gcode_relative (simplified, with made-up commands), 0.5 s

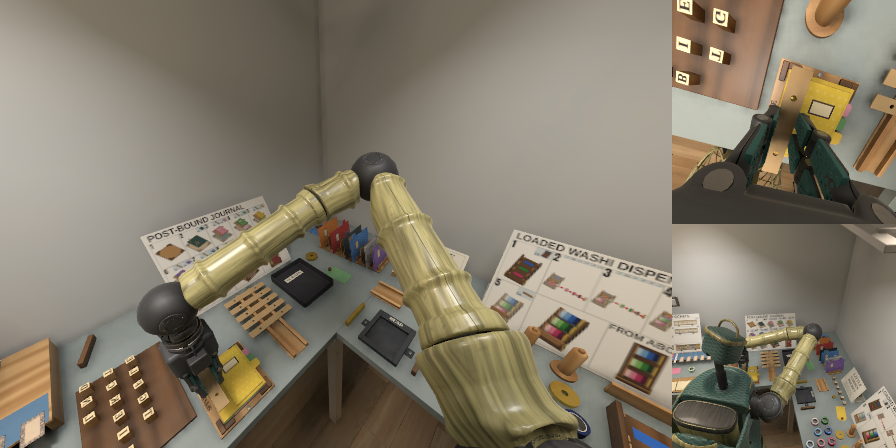R 501 81 84, 1 1 -100, 34 -94 -1, 23. Base. Head -29 30. Camera 130 -44 633, 76 -42 -50, -49 -87 0

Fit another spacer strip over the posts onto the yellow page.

G91 G1 X0.0 Y0.1 Z-39.0 A0.0 B0.0 C0.0 S17.8
